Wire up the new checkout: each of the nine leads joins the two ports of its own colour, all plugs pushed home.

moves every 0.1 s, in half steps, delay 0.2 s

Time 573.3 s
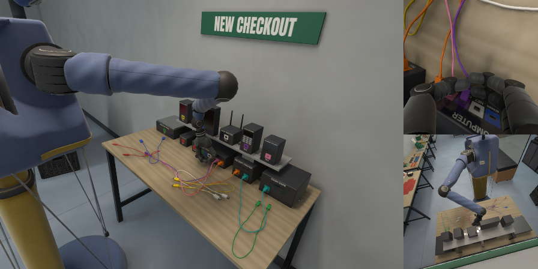C527 R523689532529595487417532546000t500487659i515505660m485511660e524549456

R501496502
hold
hold
hold
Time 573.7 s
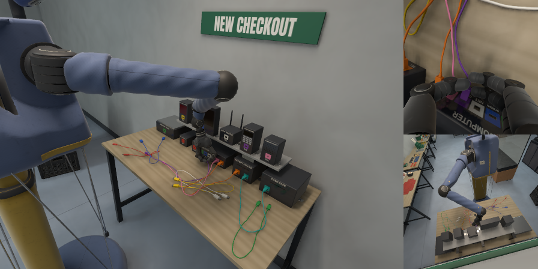C527 R523689532529595487417532546000t500487659i515505660m485511660e524548456

R502496506
R505494509
R508494512
R508494512
R509494514
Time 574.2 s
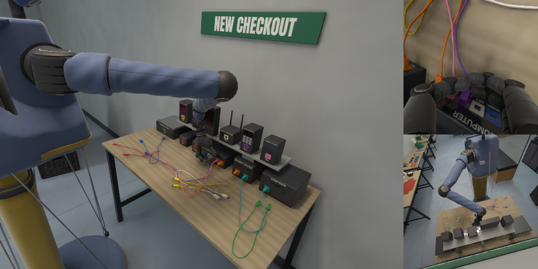C527 R523689532529595487417532546000t500487659i515505660m485512660e524549457

R509494514
R508494512
hold
hold
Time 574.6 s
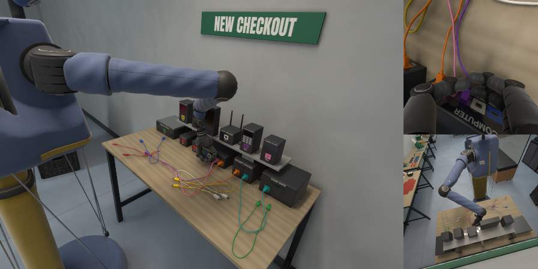C527 R524688533529595487417532546000t500487659i515504660m485512660e524549457

R506496511
R503494508t500498499i500505500m500501499
R499494504t500488500i500517501m500511500
R497494503t500482501i500521501m500516500
R494492502t500481501i500522500m500516500
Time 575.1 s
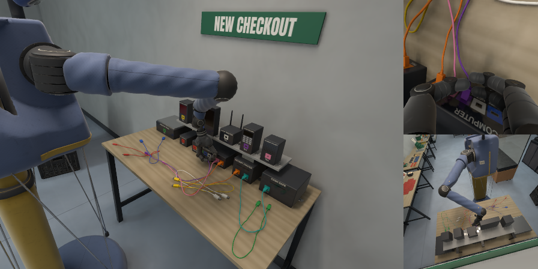C527 R524689533529595487417532546004t500485658i515509660m485514660e524549457

R491490499t500487501i500513500
R490480495t500496500m500505500
R488470489e503484491
R478462478506510504500i500501500e508480466
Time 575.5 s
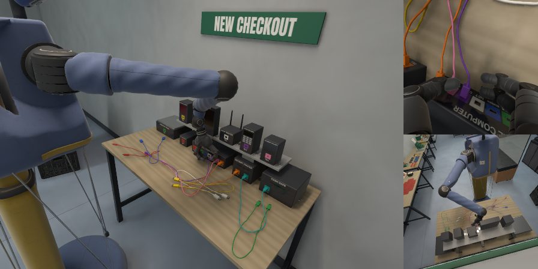C527 R523687534529595487417532546040t500466659i515529660m485530660e524548457

R472458465512522511500
R479458444513526513500
R495462422513526513500
R520474407513528515500
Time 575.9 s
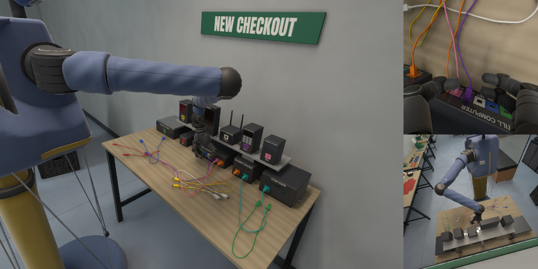C527 R519679526522597490422524558040t500467659i515530660m485530660e527543443

R541486396511528515500e499496353
R551494394510528516500e492498355
R554496397510528516500e484504364
R558498396510528516500e478504372
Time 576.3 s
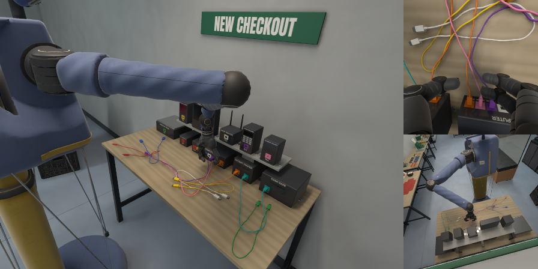C527 R526675505510599496434510575040t500468659i515530660m485530660e527542412

R556500395507528515500e475506386
R553506394505538509500e475506399
R549514399503548503500e474510416
R541528415500554500500e480514441
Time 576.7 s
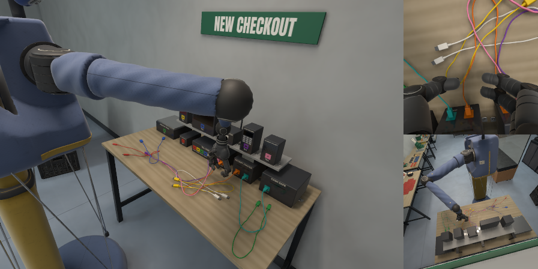C527 R539676482500600500454500589040t500468659i515530660m485530660e522542387

R531536428499554498500
R518540447499554498500
R511532463500554500500
R505524477500552500500
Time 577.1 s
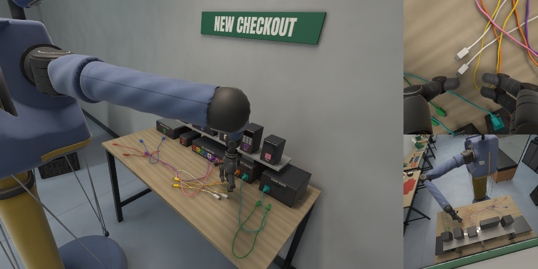C527 R547684466500600501493499600040t500468659i515530660m485530660e518545375

R503514484500552500500
R499504492500552500500
R497498497499550498500
R496498499499530498500e502500506
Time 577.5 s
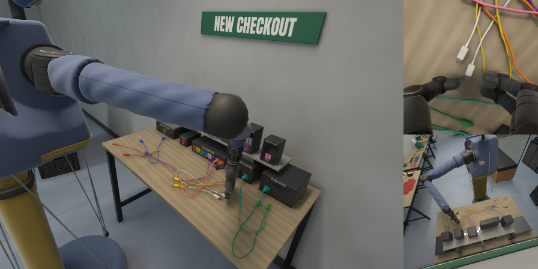C527 R548688463499600501532500595040t500468659i515530660m485530660e517547373

R498498501500510500500
hold
hold
R487512500500504500500t500505500i500496500m500496500
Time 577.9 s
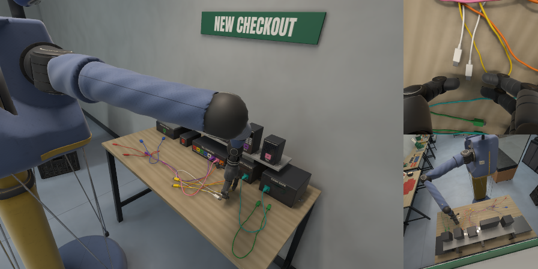C527 R548688463500600500545500589040t500468659i515530660m485530660e517547374

R480526503499510498500t500506500i500495500m500495500
R482528502i500495500m500495500
R490522501500502500500t500503500i500495500m500495500
R496518499t500502500i500495500m500495500
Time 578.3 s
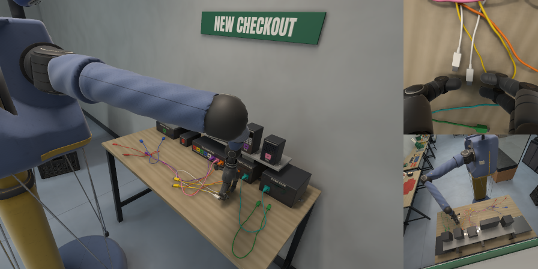C527 R546693463500600500549500587031t500473659i515526660m485526660e518549375

R496514499t500502500
R498508501t500503499
R497502503t500500499
R489498506t500504497i500496498m500496498
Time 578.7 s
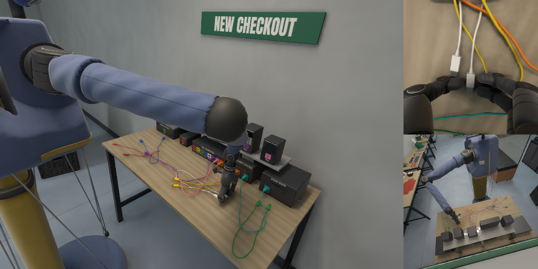C527 R545697463500600500549500587024t500475659i515522660m485522660e518551376

R484498508t500507496i500493497m500493497
R480498509t500507497
R478498510t500499503i500503502m500503502
R479496511t500496504
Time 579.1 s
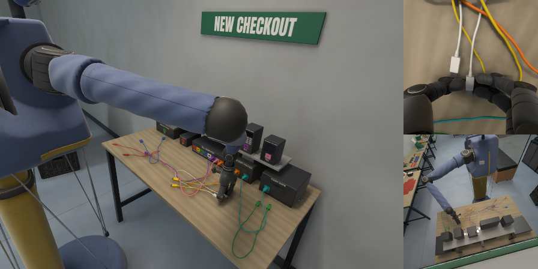C527 R543697464500600500549500587013t500481655i515516658m485516658e518551377

R480496511t500496504i500506503m500506503
R484498510t500497502i500504502m500502501
R488498508i500503501
R491500505
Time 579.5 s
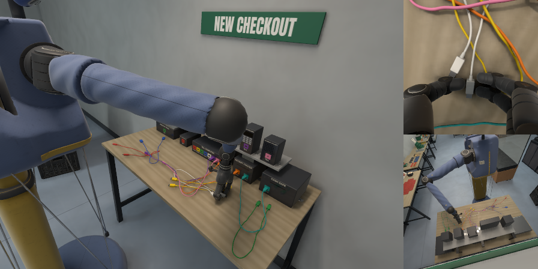C527 R539697466500600500549500587021t500477659i515521660m485521660e519551378

R493500504
hold
hold
hold
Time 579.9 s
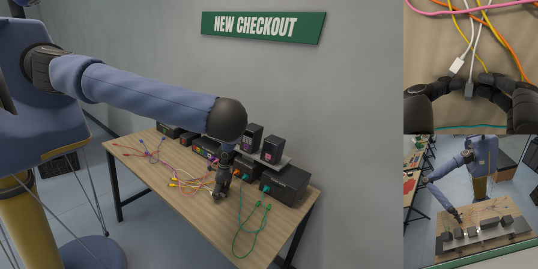C527 R538697467500600500549500587023t500477659i515522660m485521660e519552379

R492500503500502500500t500500501i500500501
R487500506500504500500t500500501i500500501
R485500507500506500500t500501500i500499500e503500509
R485500507500506500500
hold
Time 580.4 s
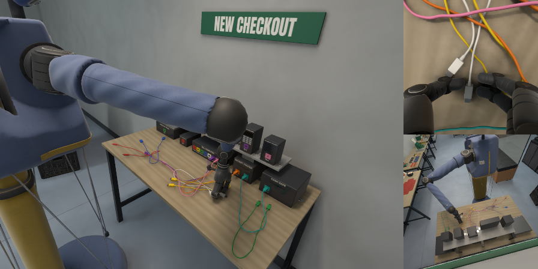C527 R537697469500600500551500586022t500477659i515522661m485521660e519551379

hold
Rt500499500
hold
Rt500504500i500496500m500495500
R496498499i500495500
R494498500t500505500i500495500m500495500
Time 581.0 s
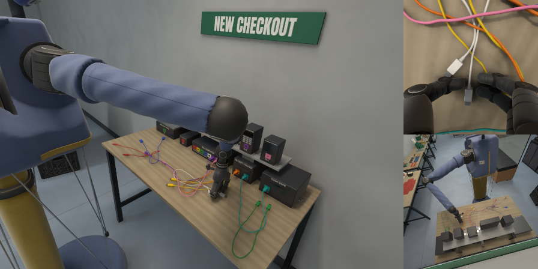C527 R536697469500600500552500585020t500478659i515521660m485521660e519551380

Rt500504500i500495500m500495500
R499496498t500503500i500495500m500495500
Rt500503500i500495500m500495500
Rt500504500i500495500m500495500
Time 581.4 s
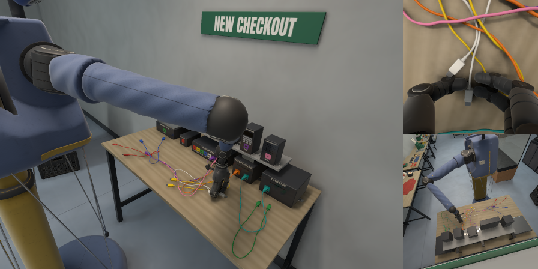C527 R536697469500600500552500585009t500483659i515515660m485514660e519551380

R498498501t500499500i500495500m500500499
Ri500495500
Ri500495499m500501499
Ri500495500
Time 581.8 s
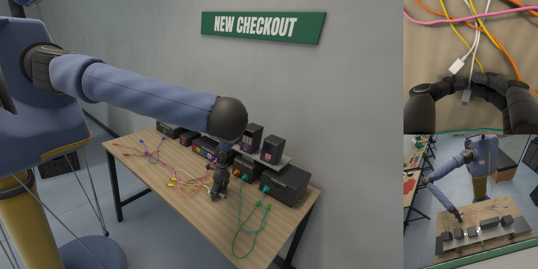C527 R536697469500600500552500585005t500484659i515509660m485513660e519551380

Ri500495500
Rt500503499i500499499m500499500
Rt500505498i500499498m500497499
Rt500507497i500498497m500495498
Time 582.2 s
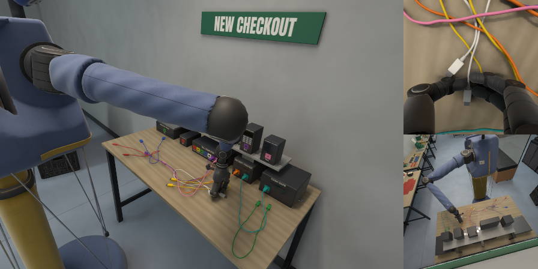C527 R536697469500600500552500585004t500483659i515505660m485513660e519551380

Ri500497498
hold
R496490501
R496484501
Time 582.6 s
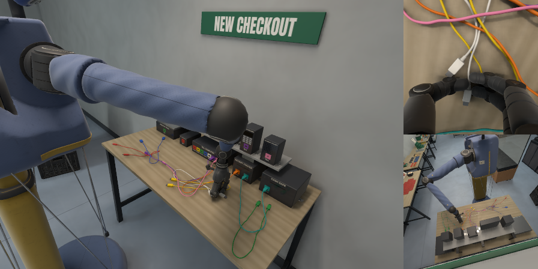C527 R536697469500600500552500585001t500486658i515506659m485513660e519551380

R497478499i500497499
R497476499t500504498
R497472499t500502499i500499500m500498500
R498472501
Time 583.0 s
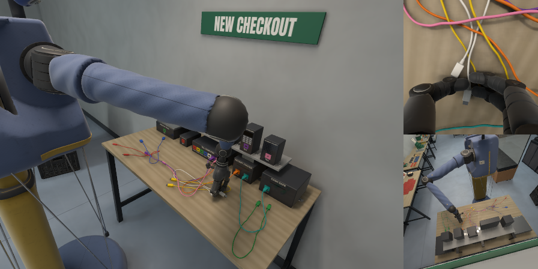C527 R536694469500600500552500585001t500486658i515505660m485512660e519550378

R498482501
Rm500497499
Ri500498499
hold
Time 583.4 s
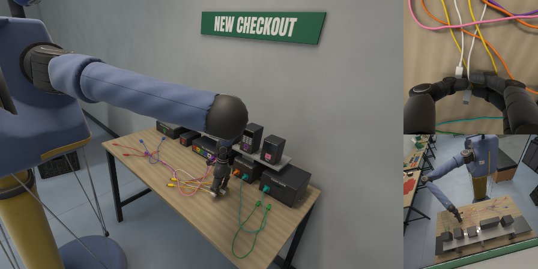C527 R536690469500600500552500585001t500485659i515506660m485513660e518549377

R496492501499498498500
R496472506499488498500
R497450509500478500500
R496426514500464500500e499472490
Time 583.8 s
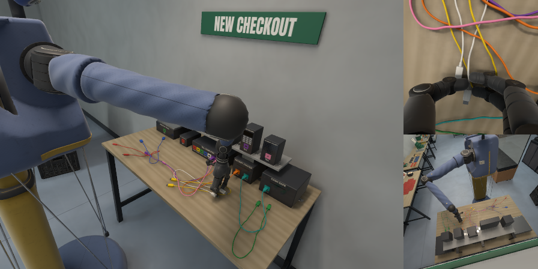C527 R536688469500600500549500587001t500485659i515506660m485513660e518549377

R495408516500456500500e499466490
R494390521502452499500t500503499e495470485
R495380523504452501500e494470481
R495374523511452501500t500504498i500497498m500496498e489468466
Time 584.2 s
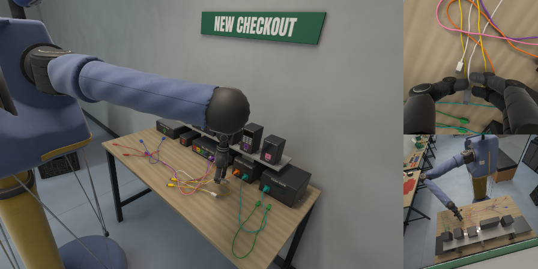C527 R535670473501600501521498598001t500485659i515506660m485513660e517542374

R496376520515452501500t500505498e481474456
R497372518520450502500t500505497i500496498e476478447
R496372518521450499500t500505497m500495498
R497374516522452497500
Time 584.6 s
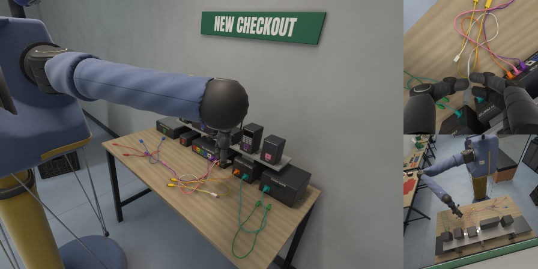C527 R535643478498599512484487598001t500486659i515506660m485512660e513536364

R496376514522452497500
R496376512521454495500
R495374510523454494500
R497374509525454492500
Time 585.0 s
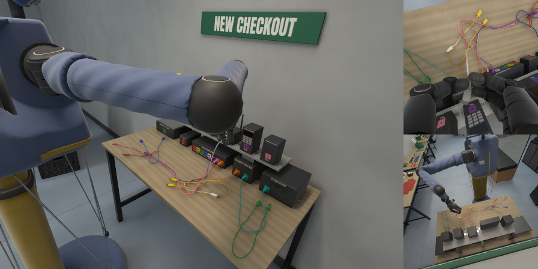C527 R534616481494596527450473582000t500486659i515505660m485512660e508534355

R496374508524454490500
R496374508523454488500
R496376508525456485500
R498382507525458485500
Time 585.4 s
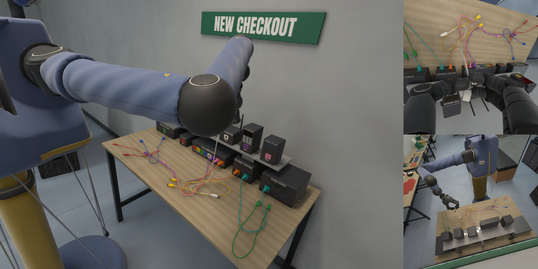C527 R534589483490590542423466554000t500486659i515505660m485512660e504532349

R497390503524458484500
R495404504523458480500
R493426504517462482500e494490494
R482484504503480491500
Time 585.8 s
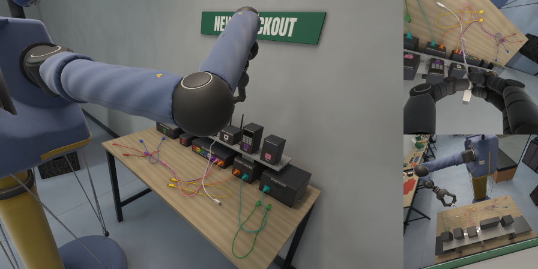C527 R534566484486583554407471521000t500486659i515505660m485512660e503531346

R471538508491494499500
R466586518482504504500
R466610530477508506500
R465616541474508504500t500504498i500498499m500496498
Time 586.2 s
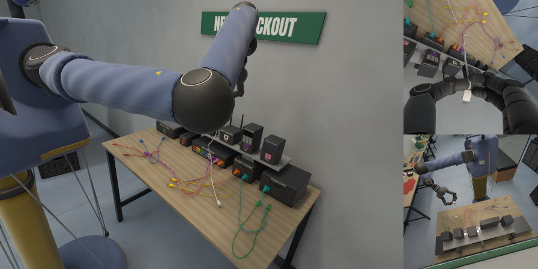C527 R530573486484586549405474516000t500486659i515505660m485512660e504530348

R467614547475508502500e535490562
R469614546477508499500t500505497i500497498m500495498
R469612546476508497500
R469612546478510497500
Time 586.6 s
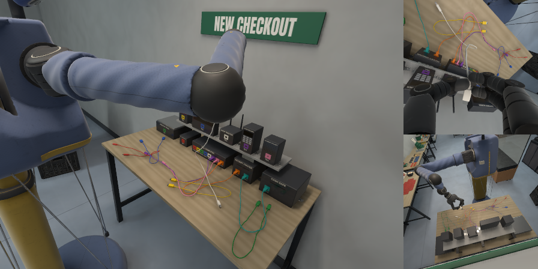C527 R523599495485593533407476526000t500486659i515505660m485512660e512528362

R470614548480510496500e538508589
R471612546481510494500e535510592
R470612548481510494500e534516602
R470614548483510493500e530524604
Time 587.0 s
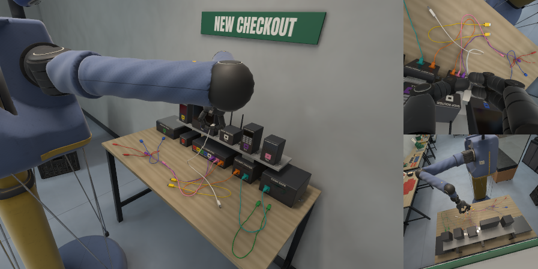C527 R517624505489598518408483536000t500486659i515504659m485512660e520529383

R472610547484510491500e526532603
R471612546485510488500e522534609
R472612547486510490500
R472614547491510491500
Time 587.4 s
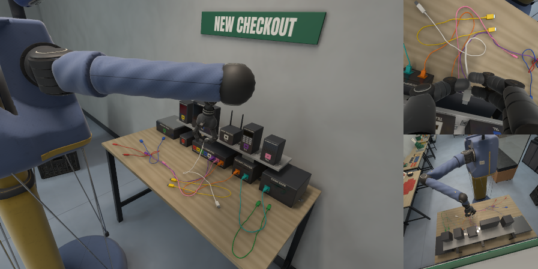C527 R512650515495600505410493544000t500486659i515504659m485512660e526535407

R475612546494510494500
R482600542499510496500e500550570
R492588539501510497500
R507564534501510497500
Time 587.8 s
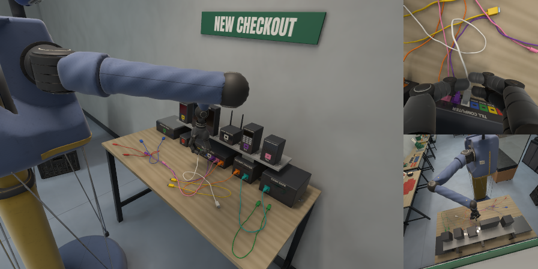C527 R507675524500600499414500551000t500486659i515504659m485512660e527546428

R515548527501512497500
R510530518503510491500
R503518508503510484500
R503506509502510480500
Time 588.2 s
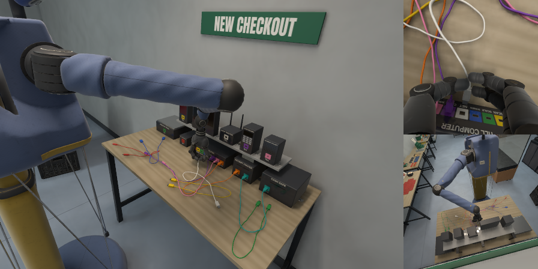C527 R509687531503600499418502557000t500486659i515504659m485512660e527553436

R508502512500510481500t500504498i500499499m500496498
R509500514500506487500t500503499i500499500
R508498510m500497499
R504496505499500498500
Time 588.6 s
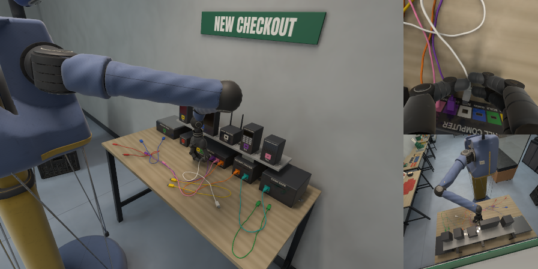C527 R511689533514599500423511563000t500486659i515504659m485512660e526554441

Ri500499500
hold
hold
R501492510496496499500
R506490517493492498500
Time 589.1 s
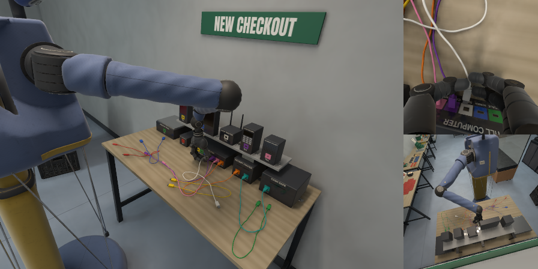C527 R512689534515599499423512563000t500486659i515504660m485512661e526554442

R506494519493494498500
R508500512
R507502508
R506502504
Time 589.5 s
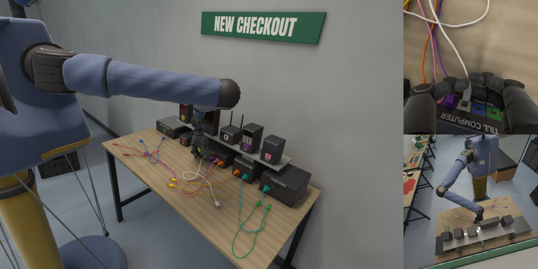C527 R514688537516599496421515559000t500486659i515504660m485512661e525554448

R503500503
R501498504
R499496503
hold
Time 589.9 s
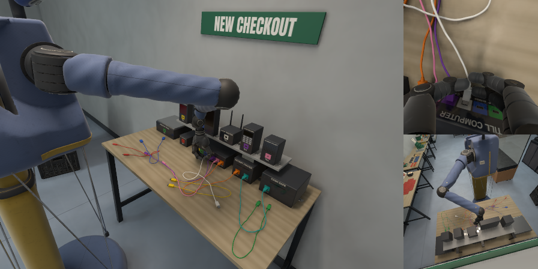C527 R515689538516599496421515559000t500486659i515504660m485512661e525554449

hold
R501496504t500505497i500497498m500495497e501496502
R505496509t500508495i500495497m500492496
R508494510t500511494i500493496m500490495
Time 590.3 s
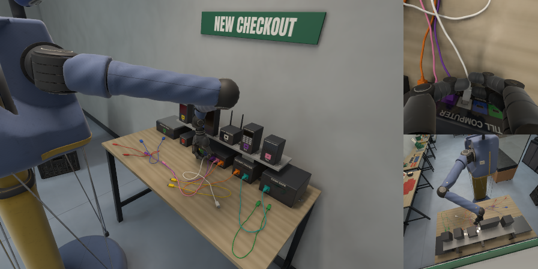C527 R516689538516599496421515559000t500486659i515504660m485512661e525553449

R508494512t500513492i500491495m500488494
R511496513t500514491i500490494m500487493
R513496513t500516490i500488493m500485492
R514494516502500499500t500518488i500487492m500483491
